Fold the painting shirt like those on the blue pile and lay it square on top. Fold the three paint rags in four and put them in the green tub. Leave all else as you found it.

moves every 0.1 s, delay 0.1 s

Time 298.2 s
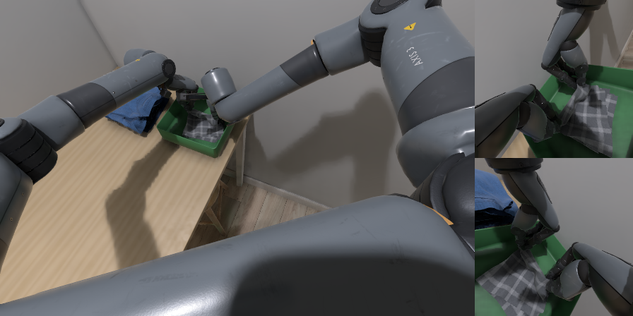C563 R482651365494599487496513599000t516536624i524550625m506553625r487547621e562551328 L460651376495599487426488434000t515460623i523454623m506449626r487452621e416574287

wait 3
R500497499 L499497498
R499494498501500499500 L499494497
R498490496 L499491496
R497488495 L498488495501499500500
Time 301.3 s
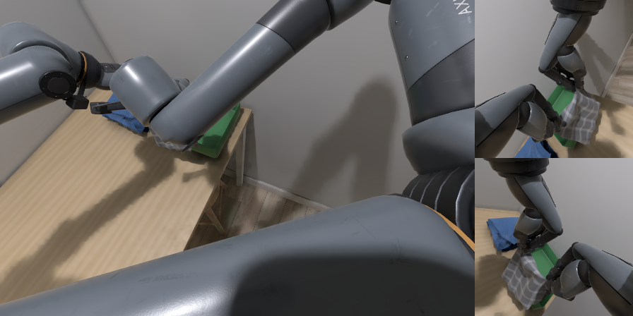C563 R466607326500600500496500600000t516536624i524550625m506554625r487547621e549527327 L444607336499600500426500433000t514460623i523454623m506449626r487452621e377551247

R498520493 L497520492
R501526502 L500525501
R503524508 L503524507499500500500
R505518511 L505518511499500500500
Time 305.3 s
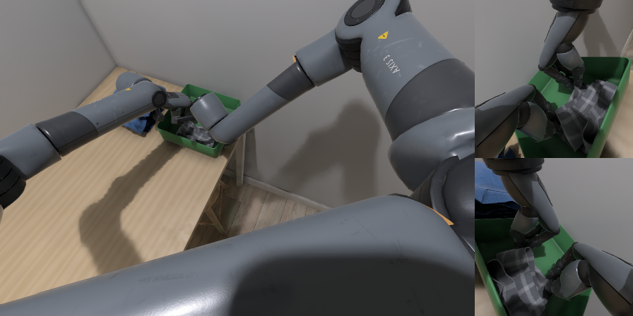C563 R478658356497600494497506600000t516536624i524550625m506554625r487547621e555554329 L456658366497600493426493433000t514460623i523454623m506449626r487452621e405579278

R505503512 L506503512
R506501513 L505501513
R506500513 L505500513
R505499511 L505500511
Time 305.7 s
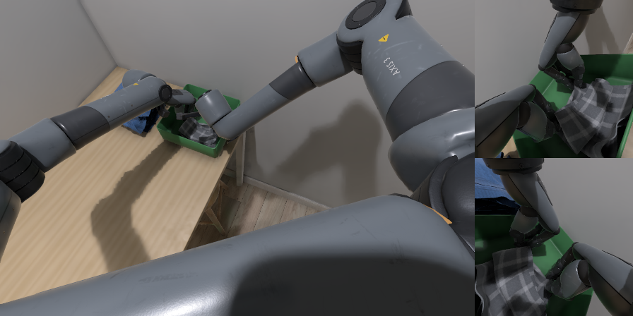C563 R480659361497600494497506600000t516536624i524550625m506554625r487547621e556555329 L458658371497600493426493433000t514460623i523454623m506449626r487452621e409579281

R504499510 L505500509
R503499508 L503500508
R502500505 L502500506
hold
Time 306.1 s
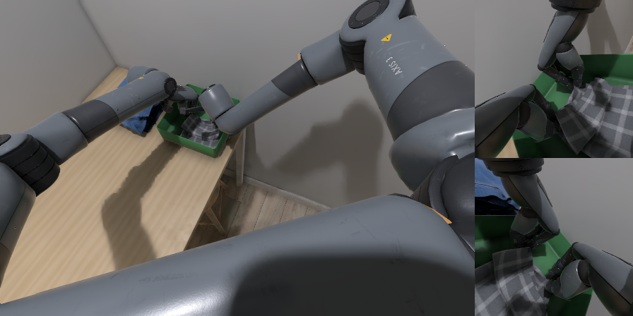C563 R482658365497600494496506600000t516536624i524550625m506554625r487547621e557555329 L460659375497600493426493433000t514460623i523454623m506449626r487452621e415580284

R501500501 L501499501
hold
L500500500
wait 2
R500497499499500500500 L500497499
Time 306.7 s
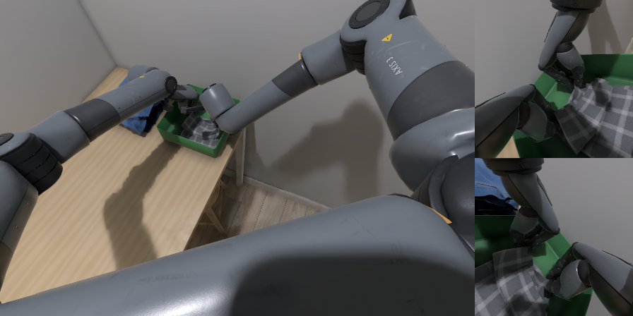C563 R482658365497600494497506600000t516536624i524550625m506554625r487547621e557555329 L460658375497600494426493433000t514460623i523454623m506449626r487452621e415580284

R499493497 L499493498499500500500
R498488496499500500500 L498489496
R498486495e500486501 L498486495499500500500
R498485494498500500500e501487501 L497485494498500500500
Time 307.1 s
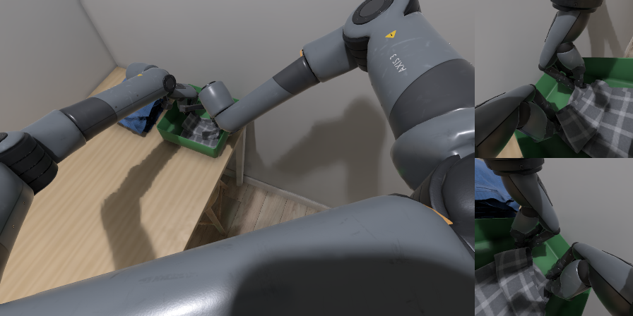C563 R481656364497600493497507600000t516536624i524550625m506554625r487547621e558553329 L460656374497600493426493433000t514460623i523454623m506449626r487452621e413578284

R497485493498499500500e504489500 L497485494498500500500
R497486492497499501500e505491500 L497486493498500501500
R497485493497500501500e504490500 L497486492497500501500
R496486491497500501500e503490500 L497486492496500501500
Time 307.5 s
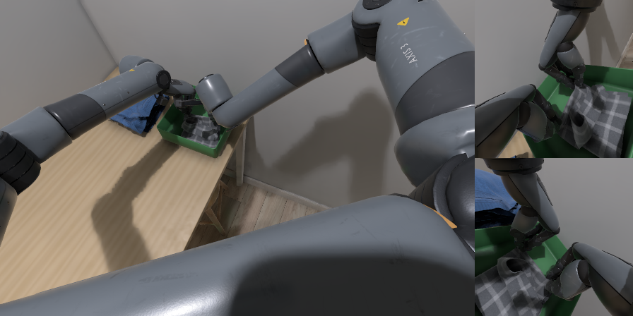C563 R481650362496599490496510599000t516536624i524550625m506554625r487547621e559548329 L459650372496599490426491433000t514460623i523454623m506449626r487452621e409576282

R496486491497500501500e503489500 L496486492497500501500
R496487491497500501500e502490500 L496487490497500501500e494495498
R496488490496500501500 L495488490496500501500e491489497
R495489490496500502500 L496488490496500501500e491490498
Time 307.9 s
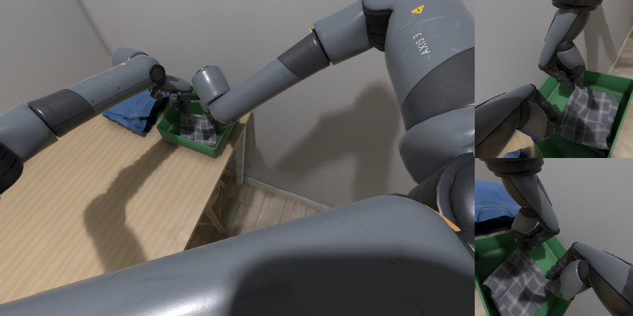C563 R479644357494599485496515599000t516536624i524550625m506554625r487547621e560544329 L457644367494599485426486434000t514460623i523454623m506449626r487452621e404572281

R496489491 L496488491497500501500
R497490493498500501500 L497491492498500501500
R497494494 L498494494498500501500
R498497497499500500500 L499497497
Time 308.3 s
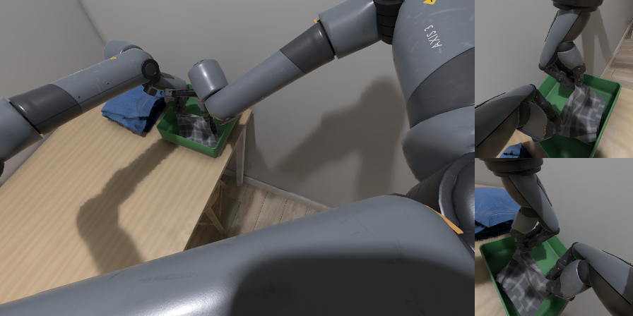C563 R477639354493598481495518598000t516536624i524550625m506553625r487547621e561541328 L455639364493598482427483434000t514460623i523454623m506449626r487452621e402569280

hold
hold
L500500500
hold
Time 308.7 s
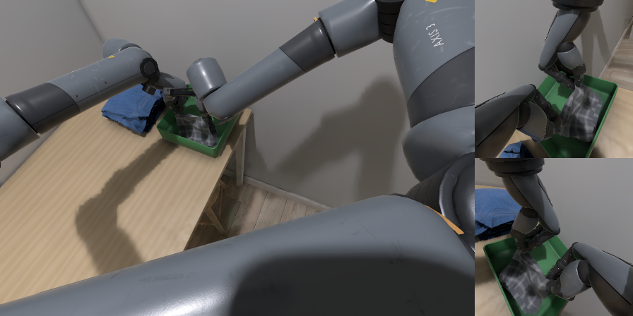C563 R477638353493598480495519598000t516536624i524550625m506553625r487547621e561541328 L455638363493598480427481435000t514460623i523454623m506449626r487452621e401569280

hold
R501501502 L501501502
R502502504 L502502505501500500500
R504504507501500500500 L504504507
R505505510 L505505509501500500500
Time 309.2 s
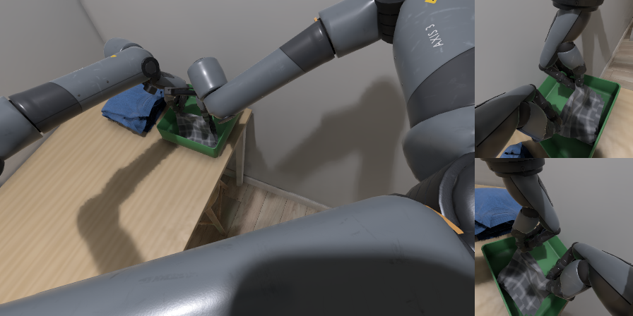C563 R477639355493598481495519598000t516536624i524550625m506553625r487547621e562541329 L456639365493598481427482434000t514460623i523454623m506449626r487452621e403569281

R505507511502501500500 L505507510502500500500
R505508511 L504508511
R505509510502500500500 L505508511502501499500
R505509510503500499500e499503501 L505508511503501499500
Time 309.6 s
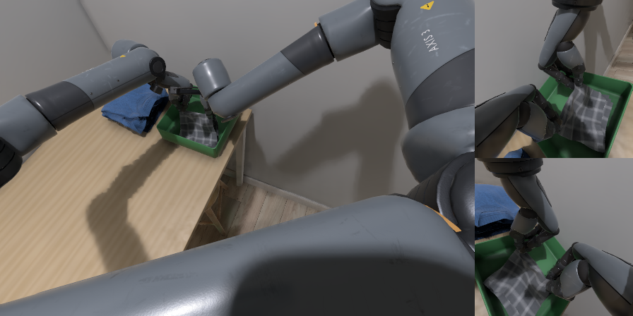C563 R479642359493598483496517599000t516536624i524550625m506554625r487547621e562543329 L457642369493598483426483434000t514460623i523454623m506449626r487452621e406571283

R505510510503500499500e497502501 L504510510503500499500
R504510509503500499500e497505501 L504511509504500499500
R504511509504500498500 L504511508504500498500
R504511508504500498500 L503511508504500498500
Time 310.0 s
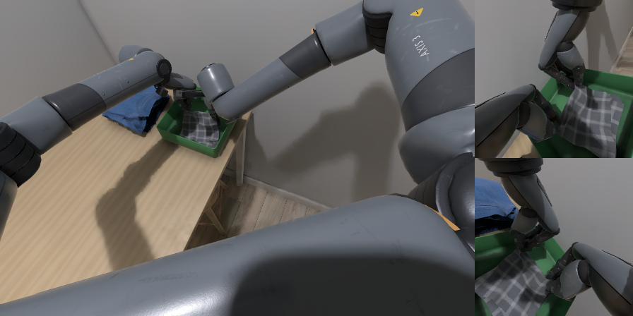C563 R481646363494599487496513599000t516536624i524550625m506554625r487547621e561545329 L459646373495599488426488434000t514460623i523454623m506449626r487452621e411573285

R503511507505500498500 L503512507504499499500
R502512504505500498500 L502512505505500499500
R502512503505500498500 L501512502506500498500
R501512502505500498500 L501512501505500498500
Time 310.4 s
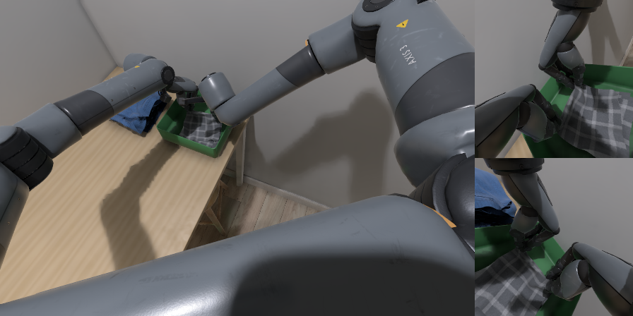C563 R482652366498600495496505600000t516536624i524550625m506554625r487547621e558551329 L461652376498600495426495433000t514460623i523454623m506449626r487452621e413577284

R500513500504500498500 L500512500504500498500
R499512499503500499500 L500512500503500498500
R500509499 L499510499502500499500
R500507499501500500500 L500507499
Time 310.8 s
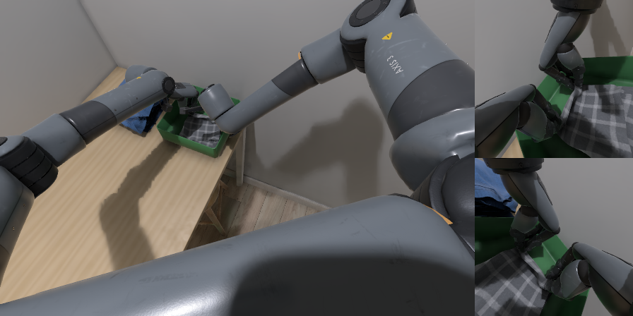C563 R482657367499600499497501600000t516536624i524550625m506554625r487547621e557554329 L461657377500600499426500433000t514460623i523454623m506449626r487452621e414580283

L500504498
R500501499e498498500 L500501499
hold
hold
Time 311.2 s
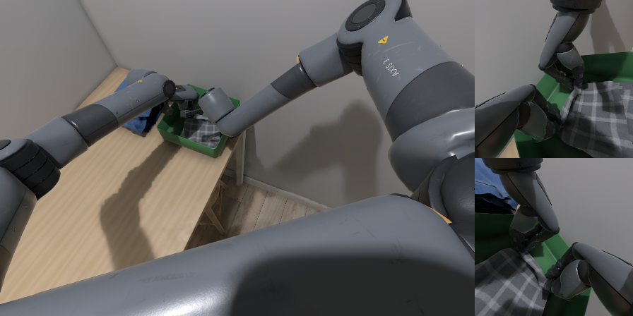C563 R482659366499600500497500600000t516536624i524550625m506554625r487547621e556556329 L461659376500600500426500433000t514460623i523454623m506449626r487452621e414581283

hold
hold
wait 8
R500500500502500499500t504529488i499483492r500501500 L499500500502500499500t505475489i499512494m500510495r500499500
R500499499504500498500t502518493i500495498m500497497r499506501 L499499500504500499500t504486494i500501499m500503497r499494501
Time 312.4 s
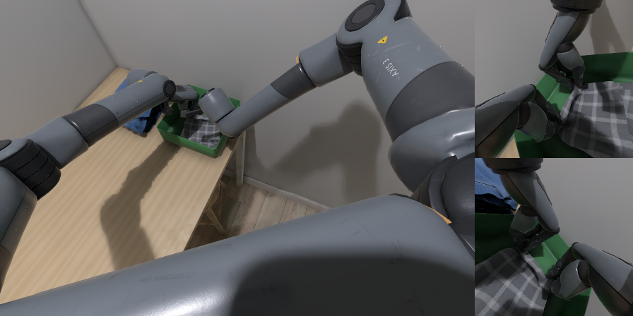C563 R482659366499600500497500600000t516536624i524550625m506554625r487547621e556556328 L461659376500600500426500433000t514460623i523454623m506449626r487452621e414582282

R500499498504500497500t501502498i501506500m500506499r499512501 L499499499505500498500t503502499i501489501m500492498r499490501
R500498499504499497500t500492499i501512500m500510499r499515500 L499499499504499498500t502511501i501484502m500492498r499487500
R501498499505500498500t501489500i501513499m500510500 L499499499504499498500t502513501i502484500m500488499r499491499
R501498499505500498500i501511499r499508499 L499498501505500498500i501489501m500491501r499492500
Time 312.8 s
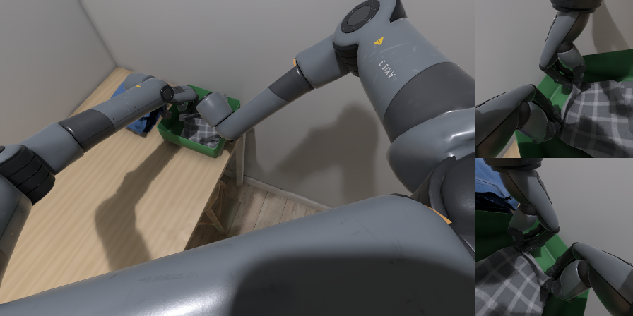C563 R483658366503600506496494600008t517535623i525558625m506561624r486560621e554556329 L460658377502600507426506433006t517465623i524443625m506442624r486441621e411583279

R501497499504500498500t500496501i500505500 L499497500505500498500t500504500m500495501r500495500
R500497499504500498500i500501500r500502500 L499497500504500498500i500498500
R500498499 L499498500r500498500
Ri500499500m500499500
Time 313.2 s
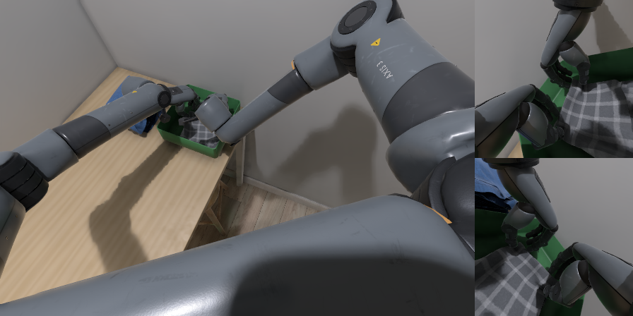C563 R483657366506599512496488599022t517528624i525566625m506566625r486565621e554556328 L460657377505599513426512433020t517472623i525435625m506435625r486436621e409584277

hold
hold
hold
R501493500501500500500 L500493500501500500500
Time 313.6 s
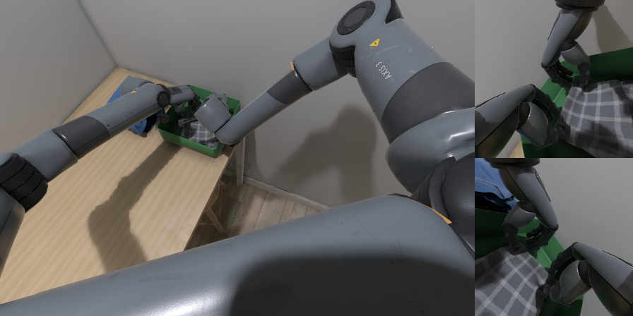C563 R483657366506599513496487599020t517528624i525565625m506565625r486566621e553556328 L460657377505599513426513434020t517472623i525435624m506435625r486435621e409584277

R501486501502500500500 L500486501502500499500
R501478500502500500500e504484502 L499478501502501499500e489490499
R502473498e506480502 L498473500e487487499
R501470496500500500500e509478501 L496469498e486486498
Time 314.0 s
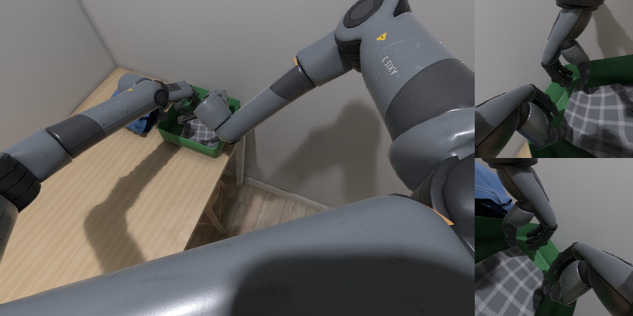C563 R484650366506599515496485599020t517528624i525565625m506565625r486566621e556550329 L460650377506599515426515434020t517472623i525435624m506435625r486435621e404580277

R500470493499500501500e510479500 L495470496498500500500
R499472490498500501500 L494471494497500501500
R499475488497500501500 L493474491497500501500
R498478485497500501500 L491477488497500501500
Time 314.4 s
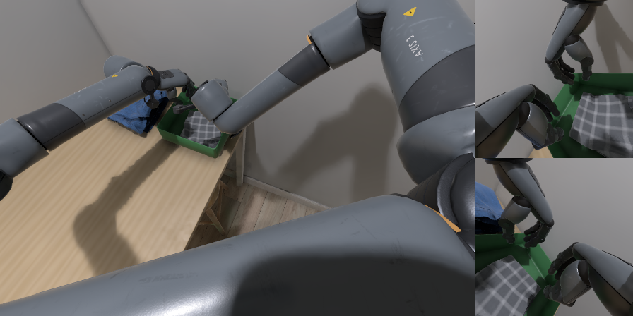C563 R484638363505599513496487599020t517528624i525565625m506565625r486566621e560542329 L457638375505599513426512434020t517472623i525435624m506435625r486435621e399574275

R497479481497500501500 L489479485497500501500
R495482477497500501500e501485498 L486481481497500501500
R494484475497500501500e501488499 L485484479497500501500
R495488477497500500500e499492499 L487488481497500501500
